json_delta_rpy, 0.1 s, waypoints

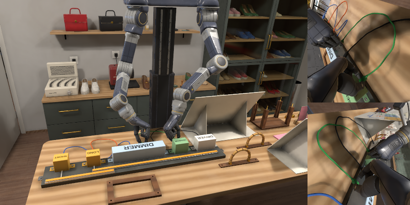R 475 -237 54, 45 -2 -89, -7 100 -6, 1, tips 15 35 125, 16 58 126, 6 45 63, -10 43 56, -22 42 51. L 476 -64 50, 32 35 -88, -8 94 34, 1, tips 16 -34 124, 16 -56 124, 7 -45 63, -10 -43 56, -22 -42 51. Base. Camera 1420 -397 704, -89 20 -41, 21 98 3

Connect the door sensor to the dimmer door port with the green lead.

{"right": {"position": {"x": 4.8, "y": 1.2, "z": 0.0}, "rotation": {"roll": 0.0, "pitch": 0.0, "yaw": -1.1}, "grip": 0.00, "thumb": {"thumb_x": 0.0, "thumb_y": 8.7, "thumb_z": -3.4}, "index": {"index_x": 1.1, "index_y": -9.1, "index_z": -3.0}, "middle": {"middle_x": -0.2, "middle_y": 0.1, "middle_z": -0.1}, "ring": {"ring_x": -0.1, "ring_y": 0.0, "ring_z": -0.3}, "little": {"little_x": 0.4, "little_y": -0.7, "little_z": -0.6}}, "left": {"position": {"x": 1.9, "y": 0.0, "z": 0.3}, "rotation": {"roll": 0.0, "pitch": -0.4, "yaw": -0.3}, "grip": 0.00, "thumb": {"thumb_x": 1.7, "thumb_y": -15.6, "thumb_z": -5.1}, "index": {"index_x": 2.4, "index_y": 14.2, "index_z": -6.0}, "middle": {"middle_x": -0.1, "middle_y": -0.1, "middle_z": 0.0}, "ring": {"ring_x": -0.3, "ring_y": -0.4, "ring_z": 1.2}, "little": {"little_x": 0.6, "little_y": 1.3, "little_z": 1.1}}, "base": {"forward": -0.7, "left": -0.6, "turn_left": 0.0}}
